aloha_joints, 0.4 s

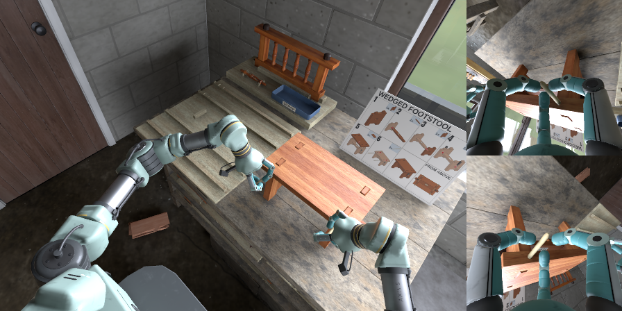R joints 83 35 -70 80 -113 95 107, 614 -131 990, 14 47 -87, 0 88 47, 28, tips 0 -23 133, 19 11 133, -18 11 132. L joints 76 33 -58 84 -126 101 107, 612 123 987, 20 -46 -87, 2 89 -46, 14, tips 0 16 133, 12 -8 132, -12 -7 132. Torso joints 336. Base. Camera 155 -166 1790, 46 43 -78, 70 -71 2
[1.325, 0.577, -1.015, 1.471, -2.197, 1.766, 1.864, 0.10, 0.000, 0.016, 0.133, 0.012, -0.008, 0.132, -0.012, -0.007, 0.132, 1.449, 0.610, -1.214, 1.392, -1.973, 1.656, 1.859, 0.20, 0.000, -0.023, 0.133, 0.019, 0.011, 0.133, -0.018, 0.011, 0.132, 0.336, 0.000, 0.000, 0.000]

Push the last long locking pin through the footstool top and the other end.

[1.243, 0.619, -0.924, 1.624, -2.163, 1.721, 1.983, 0.22, 0.000, 0.024, 0.133, 0.021, -0.013, 0.133, -0.020, -0.012, 0.133, 1.349, 0.697, -1.113, 1.652, -2.000, 1.538, 2.095, 0.23, 0.000, -0.024, 0.133, 0.021, 0.012, 0.133, -0.021, 0.012, 0.133, 0.336, 0.000, 0.000, 0.000]
